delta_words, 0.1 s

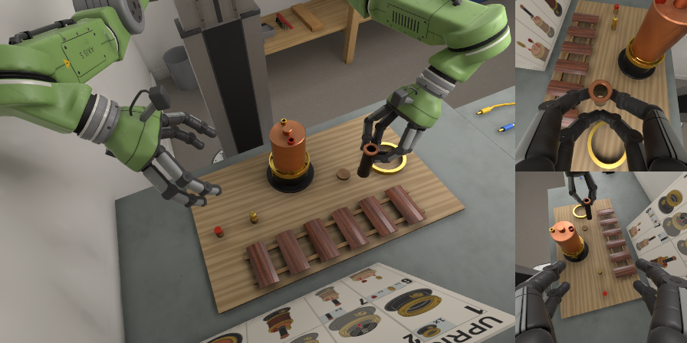R -135 362 278, 61 79 8, 14 -1 -99, 101, tips 18 -58 147, 18 58 146, -18 58 147, -18 -58 147. L 186 504 385, -53 81 -26, -46 -2 89, 19, tips 18 16 145, 18 -19 146, -18 -6 145, -18 3 146. Base. Camera 620, -11 81 57, 99 13 0

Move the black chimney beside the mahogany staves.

R right 0 tipaway 0 open 1t500500500i500499500m500500500r500500500 L right 3 down 15 near 15 tipnear 1 ccw 2 tipright 1 close 15t500473485i500540477m500537473r500461470 B500500500
